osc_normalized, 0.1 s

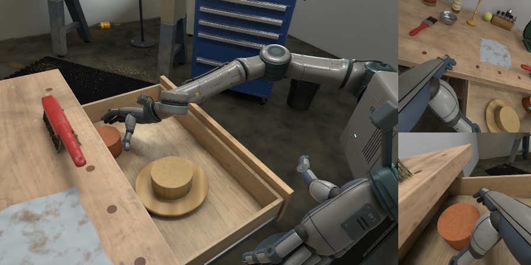R 803 -14 62, 50 57 -65, 71 -70 -8, 93, tips 15 -37 105, 22 130 99, 3 132 103, -13 132 99, -32 124 77. L 407 314 290, 56 -57 -61, -45 -82 35, 93, tips 15 37 105, 21 -130 99, 4 -132 103, -13 -133 99, -32 -124 77. Camera 501 564 621, 6 -76 -65, -99 -14 7

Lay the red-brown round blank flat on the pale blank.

[0.040, 0.016, -0.037, 0.000, 0.000, 0.000, -1.00, 0.000, 0.025, 0.019, -0.006, 0.006, -0.012, 0.000, 0.013, -0.012, 0.000, 0.000, 0.000, 0.000, 0.000, 0.000, 0.000, 0.000, 0.000, 0.000, 0.000, 0.000, -1.00, 0.000, 0.000, 0.000, 0.000, 0.000, 0.000, 0.000, 0.000, 0.000, 0.000, 0.000, 0.000, 0.000, 0.000, 0.000]
